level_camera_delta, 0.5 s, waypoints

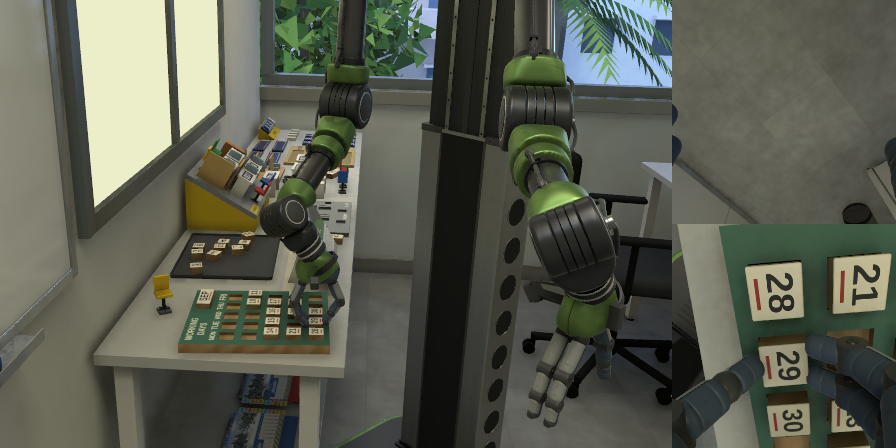R -23 680 1336, -1 100 0, -100 -1 -4, 25, tips 0 -21 145, 12 21 146, -12 21 147. L 319 486 776, 0 100 0, 74 0 67, 126, tips 0 75 145, 12 -74 147, -12 -74 147. Base. Camera 720, 1 33 94, 100 -3 0

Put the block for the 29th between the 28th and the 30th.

R500500500499501499505t500497500i500503500m500503500 L500500500 B500500500
